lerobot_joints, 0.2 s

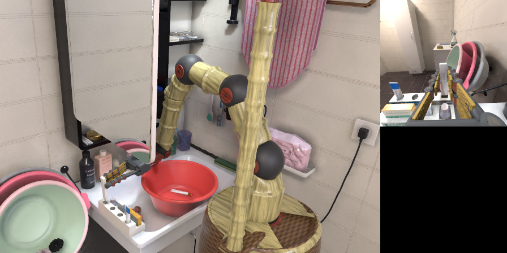R joints 4 36 38 90 84 80 15, 544 241 230, 0 98 -19, 100 0 1, 19. Torso joints 264. Camera -426 836 971, 63 -67 -40, -71 -70 6
{"j1.pos": 3.6, "j2.pos": 36.0, "j3.pos": 38.0, "j4.pos": 90.4, "j5.pos": 83.7, "j6.pos": 80.5, "j7.pos": 15.2, "grip.pos": 15, "t1.pos": 264.1}

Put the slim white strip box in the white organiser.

{"j1.pos": 3.4, "j2.pos": 36.4, "j3.pos": 38.1, "j4.pos": 90.1, "j5.pos": 84.0, "j6.pos": 80.4, "j7.pos": 15.2, "grip.pos": 10, "t1.pos": 264.1}
